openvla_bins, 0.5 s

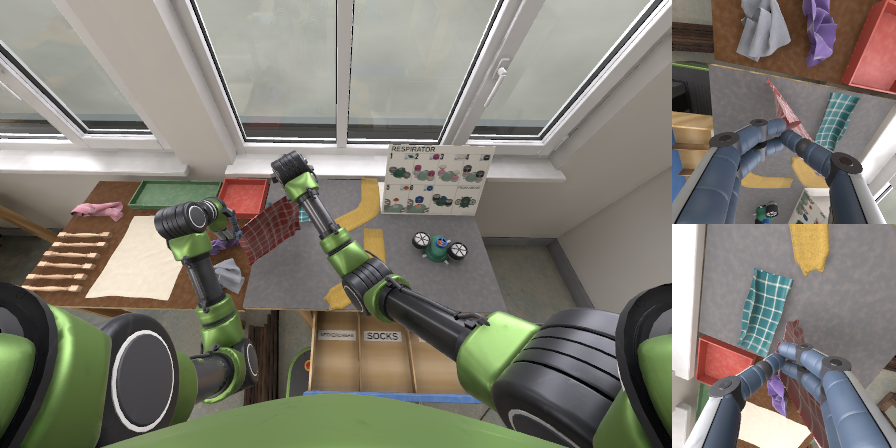R -157 -100 830, -6 43 90, 41 83 -37, 0, tips 0 -7 145, 12 3 146, -12 4 147. L -315 21 751, 12 41 90, -9 -90 42, 0, tips 0 5 141, 12 -6 144, -12 -7 144. Base. Head 0 57. Camera 1651, 0 -54 -84

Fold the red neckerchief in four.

128 128 128 128 128 128 0 128 128 128 128 128 128 128 128 128 128 128 128 128 128 128 0 128 128 128 128 128 128 128 128 128 128 128 128 128 128
